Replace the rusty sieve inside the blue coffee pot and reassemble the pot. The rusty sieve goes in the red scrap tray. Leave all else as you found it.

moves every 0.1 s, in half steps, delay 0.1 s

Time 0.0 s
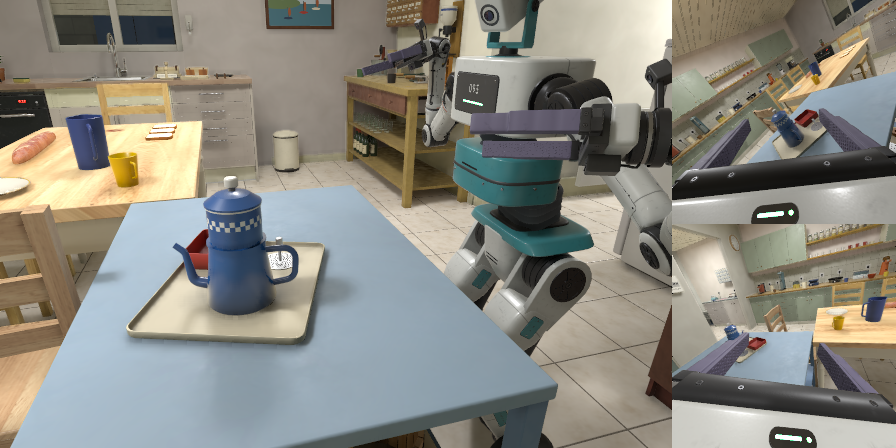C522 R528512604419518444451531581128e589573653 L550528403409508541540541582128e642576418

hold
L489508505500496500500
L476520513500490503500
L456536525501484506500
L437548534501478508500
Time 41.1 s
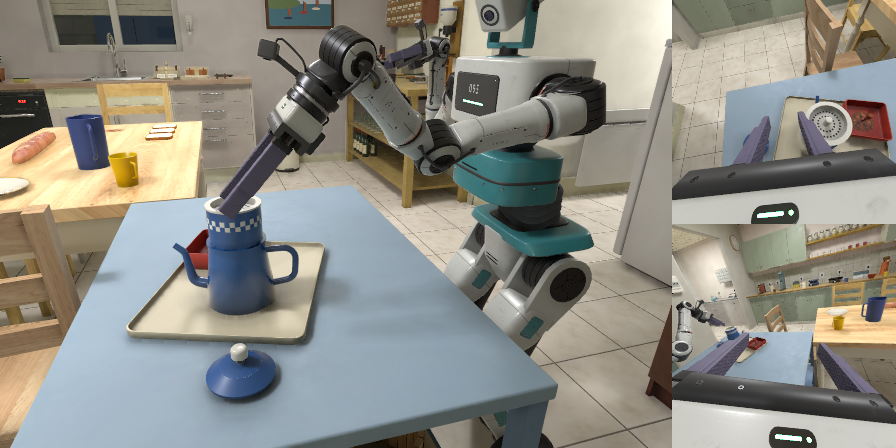C522 R528512604419518444451531581128e589573653 L462555393435575484476500597052e547545453

L515580430499486502500
L514582434499486502500
L513580436499488502500
L512576438499488502500
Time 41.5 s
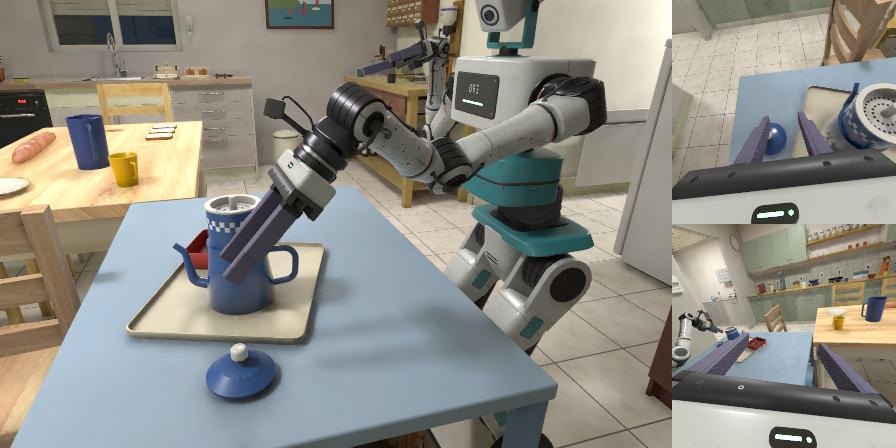C522 R528512604419518444451531581128e589573653 L465572378436574478467500594052e551552447

L510560451499490502500
L507540469
L503518485500498500500
L502506494500498500500
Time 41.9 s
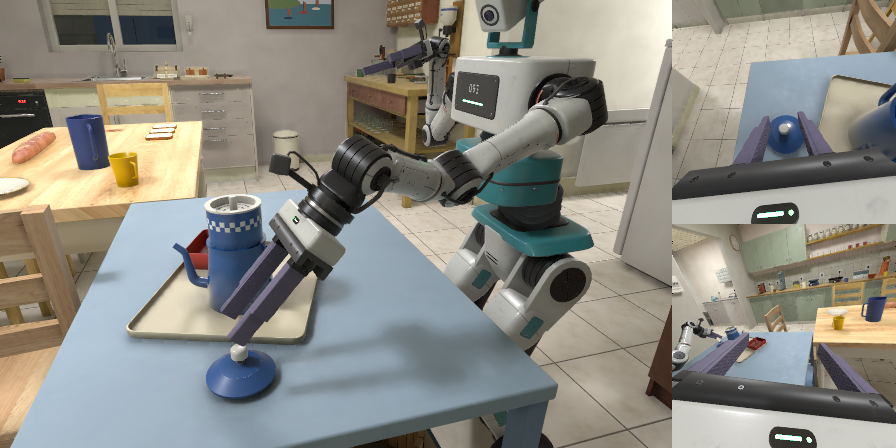C522 R528512604419518444451531581128e589573653 L467584369437573474462500592052e553555444

L500500500
hold
hold
hold
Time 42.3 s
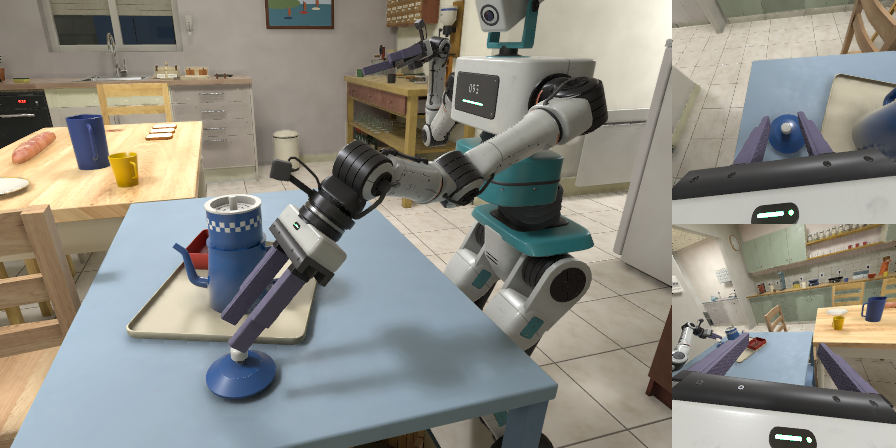C522 R528512604419518444451531581128e589573653 L467584368437573474461500592052e553555444

L499516502
L499530502
L499536502
L500530500
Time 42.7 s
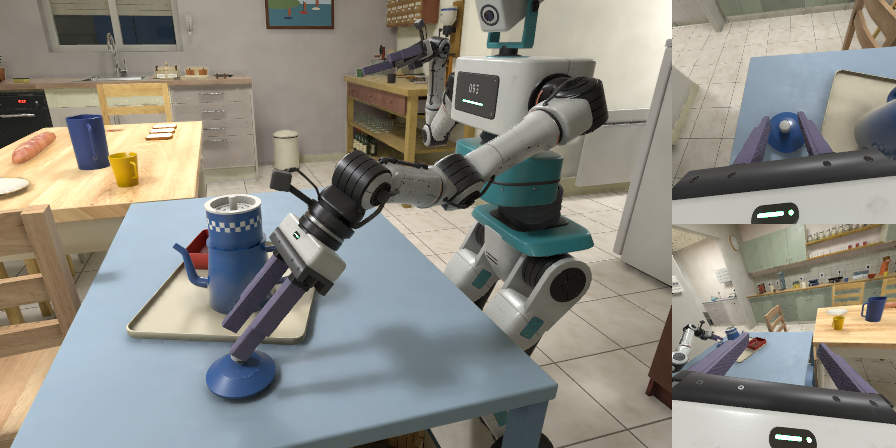C522 R528512604419518444451531581128e589573653 L467589369437573474461500592052e554557444

L500518500
L501506498
hold
L500500500500500500460
L500500500500500500460
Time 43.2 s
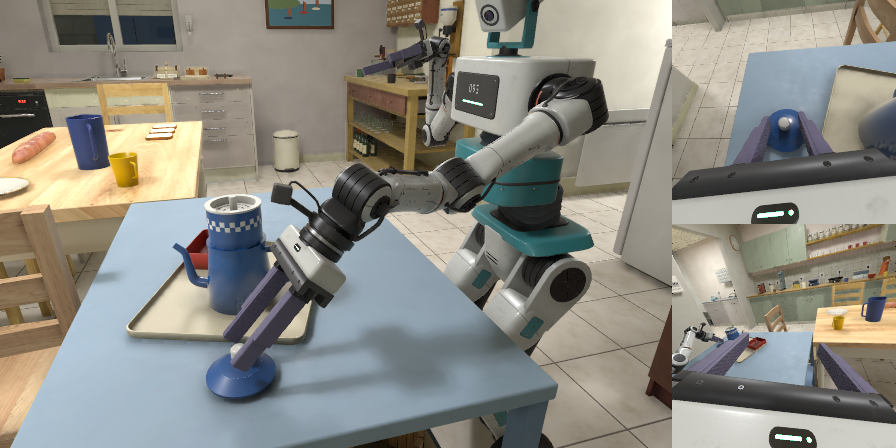C522 R528512604419518444451531581128e589573653 L467592369437573474461500592052e554558444

L500498500500500500460
hold
L500500500500500500463
hold
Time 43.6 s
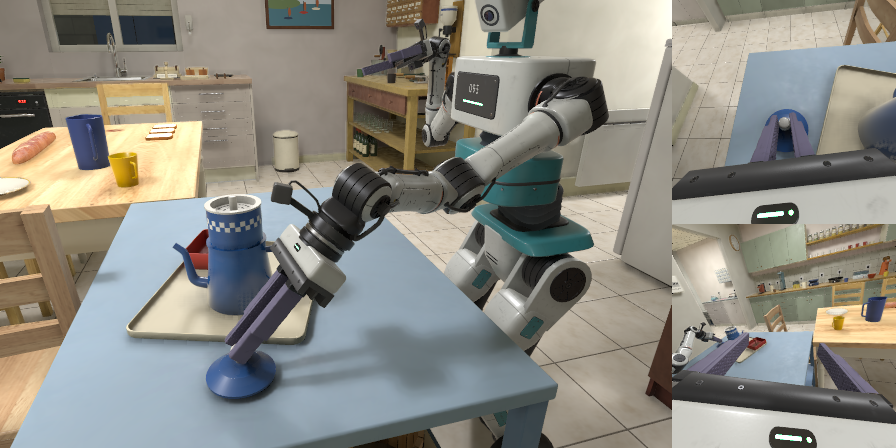C522 R528512604419518444451531581128e589573653 L467592369437573474461500592021e554558444

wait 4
L500480500
L499456502
L498428510500502500500e493478500
L496416524500506500500
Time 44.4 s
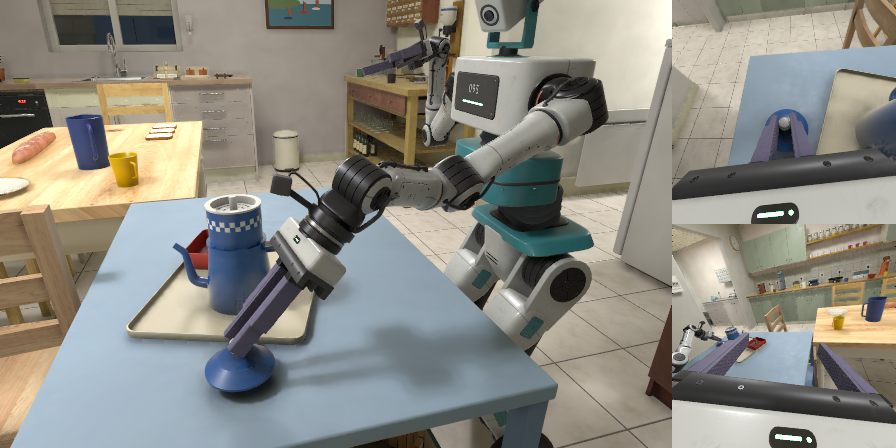C522 R528512604419518444451531581128e589573653 L467586369437573474461500592021e553555444

L493406531500508500500
L491404540500510500500
L491404545500510500500
L489406546500512500500
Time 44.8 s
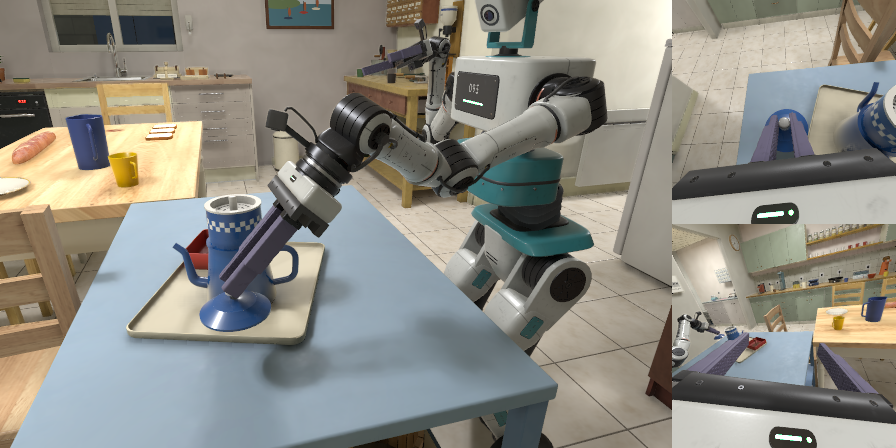C522 R528512604419518444451531581128e589573653 L465565377436573478467500594021e549546446

L489408551500512500500
L489414558500512500500
L485426573500512500500
L483442583500512500500
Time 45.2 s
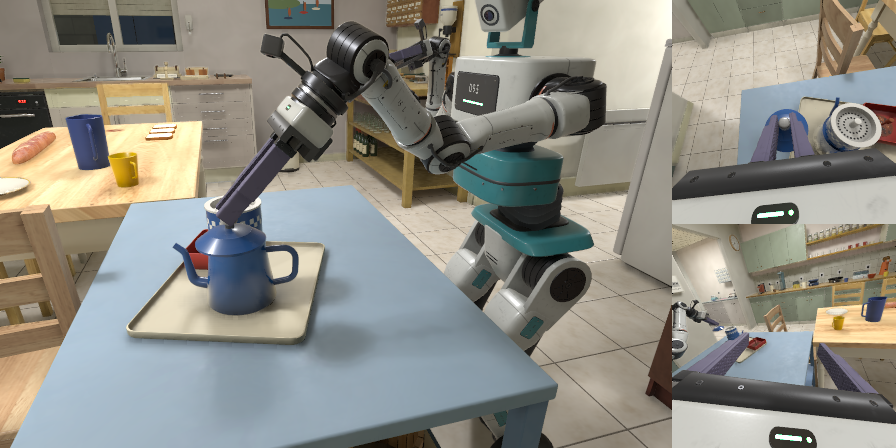C522 R528512604419518444451531581128e589573653 L463546389434573483476500597021e546537450

L480462594500512500500
L479480600502512501500
L482494592502512501500
L485504577500510500500
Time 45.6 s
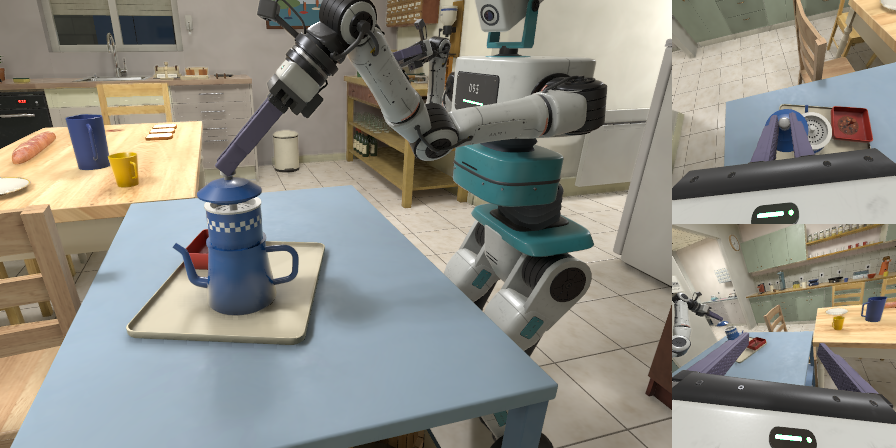C522 R528512604419518444451531581128e589573653 L458538410433573489484500599021e543537461

L490516549
L496524524500502500500
L499520509
hold
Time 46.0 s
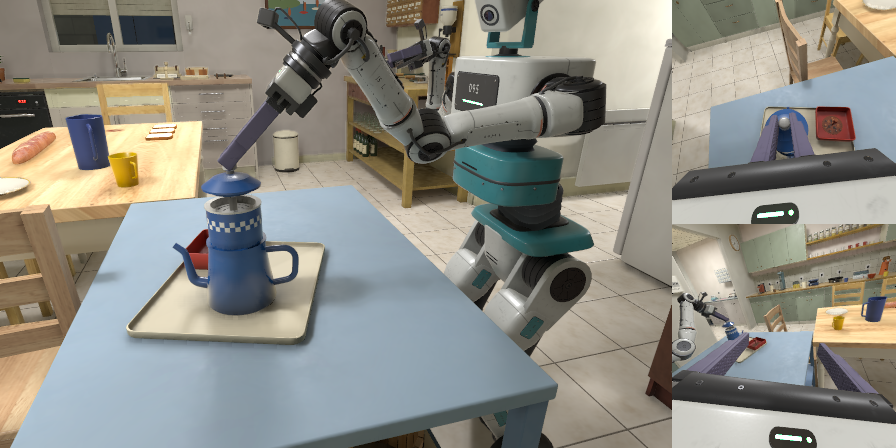C522 R528512604419518444451531581128e589573653 L456541419432573491488500599021e543540466

hold
L500512500
L500526500
L500528500
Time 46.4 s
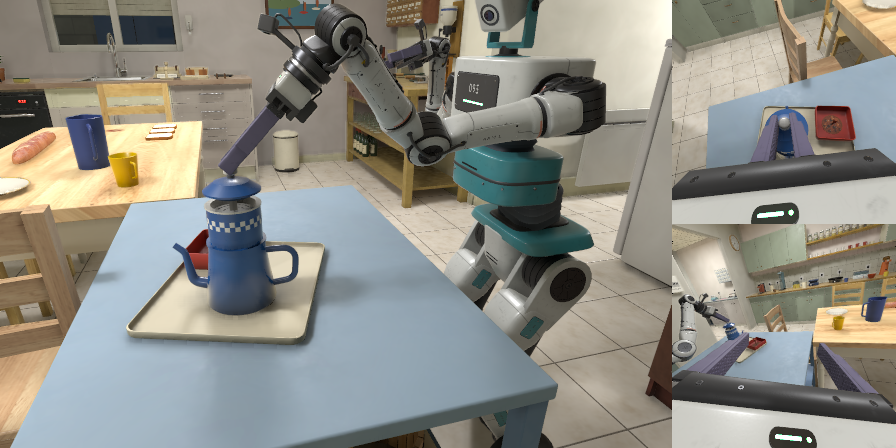C522 R528512604419518444451531581128e589573653 L456544419433573492488500599021e544543466

L500520500
L500512500
hold
hold
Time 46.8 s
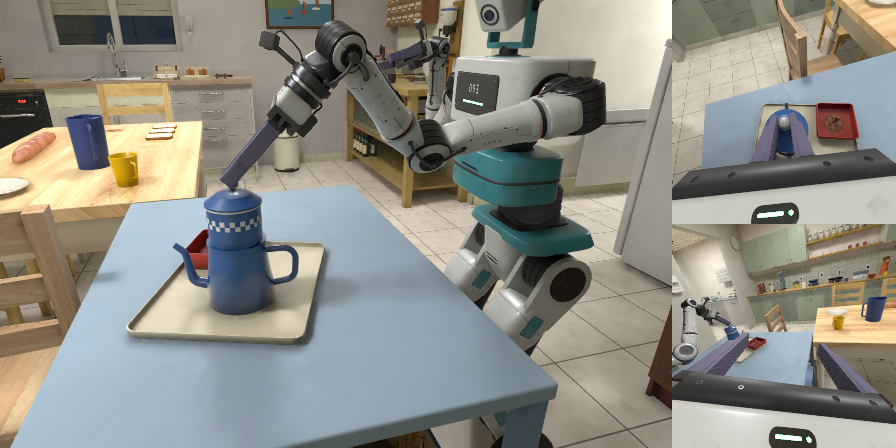C522 R528512604419518444451531581128e589573653 L456548419432573492488500599021e544544467

L500502500500500500519
hold
hold
hold
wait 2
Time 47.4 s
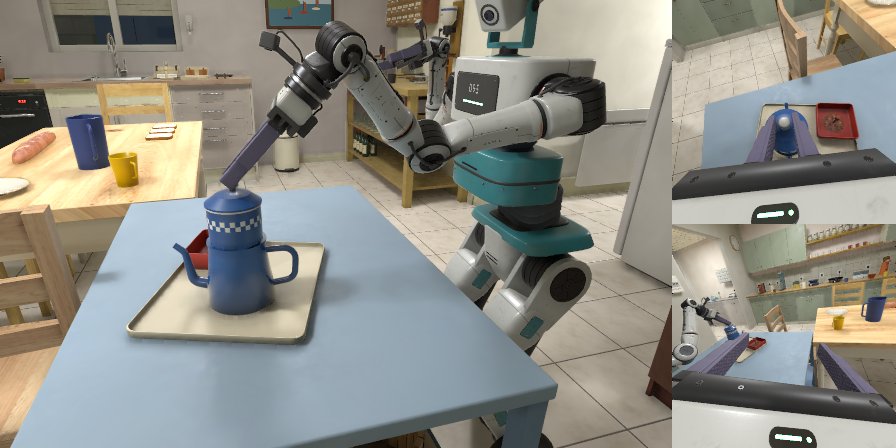C522 R528512604419518444451531581128e589573653 L456548419432573492488500599040e544545467

hold
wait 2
L500480500
L503456502
L518432503e494464488
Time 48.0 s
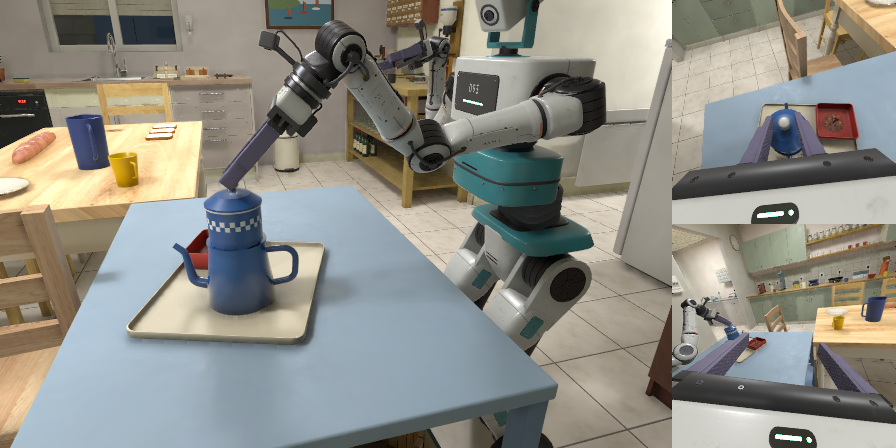C522 R528512604419518444451531581128e589573653 L456547419432573492488500599040e544544467

L537422504e495466489
L553420505
L557428506
L547446506
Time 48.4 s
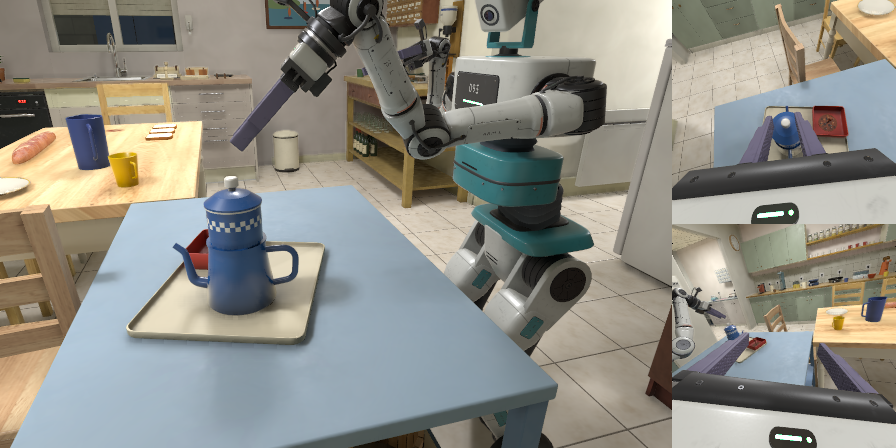C522 R528512604419518444451531581128e589573653 L465529420432573492488500599040e542535465

L534464504
L516484502
hold
L500500500
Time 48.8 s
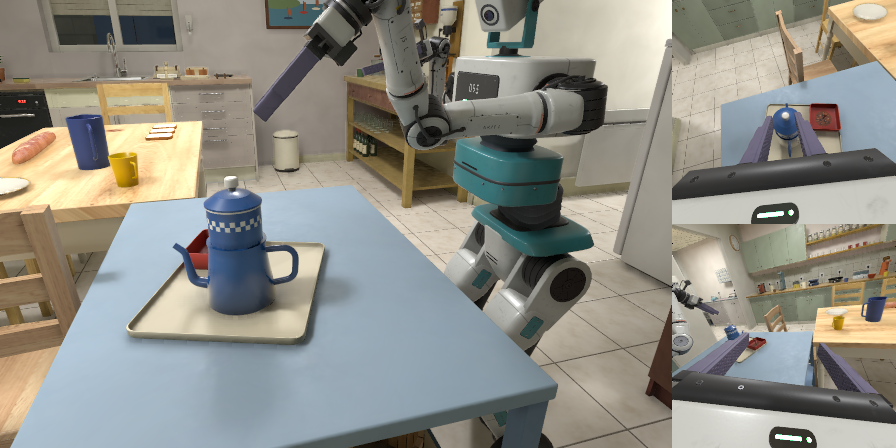C522 R528512604419518444451531581128e589573653 L471522421432573492488500599040e542532465

hold
hold
hold
hold
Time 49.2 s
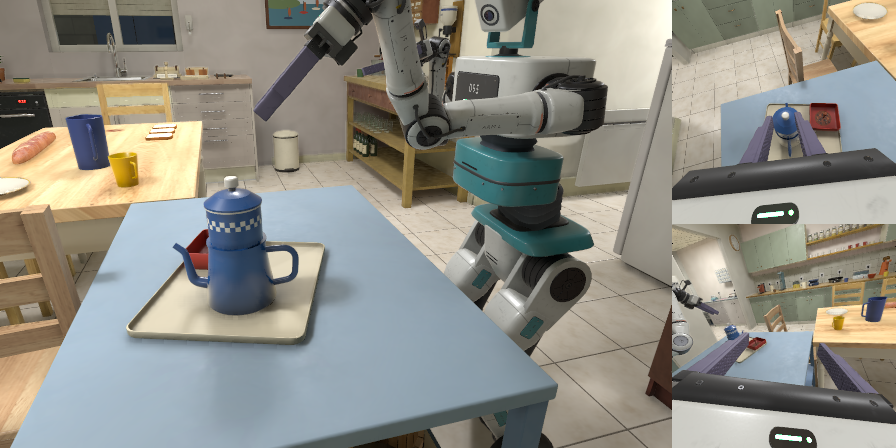C522 R528512604419518444451531581128e589573653 L471522421432573492488500599040e542532465

hold
hold
hold
hold
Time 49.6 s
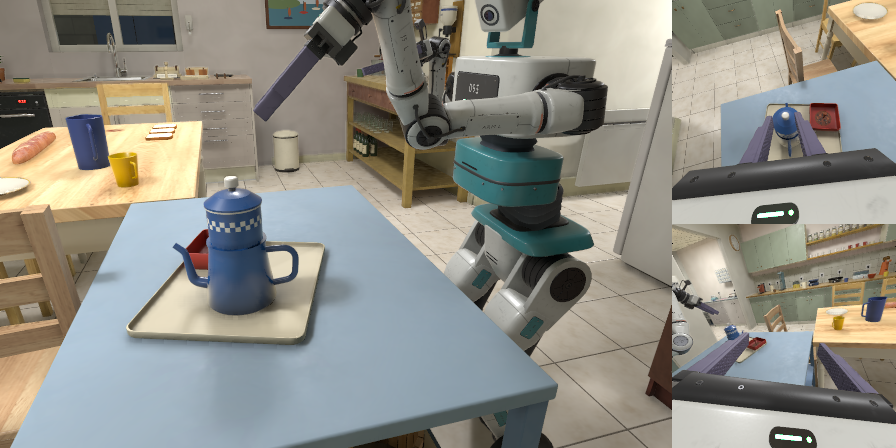C522 R528512604419518444451531581128e589573653 L471522421432573492488500599040e542532465

done
